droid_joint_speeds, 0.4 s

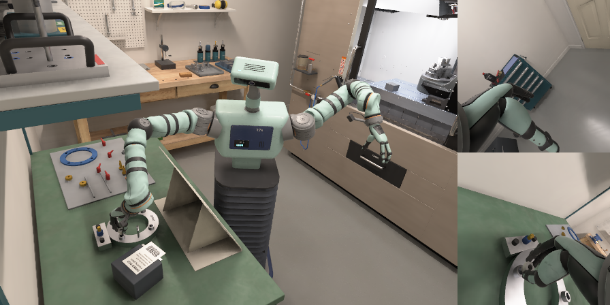R joints 99 69 -112 73 -128 114 -76, 515 -484 70, 1 0 -100, -52 -86 0, 13, tips 12 27 104, 20 51 105, 5 52 105. L joints 77 140 -51 129 126 -79 67, 329 449 304, 0 0 -100, -91 -42 0, 81, tips 13 10 103, 18 -89 104, 3 -90 105. Torso joints 230. Base. Camera 1345 -151 882, -86 4 -50, 2 100 5

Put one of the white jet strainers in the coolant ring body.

[-0.03, -0.02, 0.01, -0.02, 0.01, -0.03, 0.02, 1.00, 0.000, 0.000, 0.000, 0.000, 0.000, 0.000, 0.000, 0.000, 0.000, 0.00, 0.00, 0.00, 0.00, 0.00, 0.00, 0.00, 0.00, 0.000, 0.000, 0.000, 0.000, 0.000, 0.000, 0.000, 0.000, 0.000, 0.000, 0.000, 0.000, 0.000]
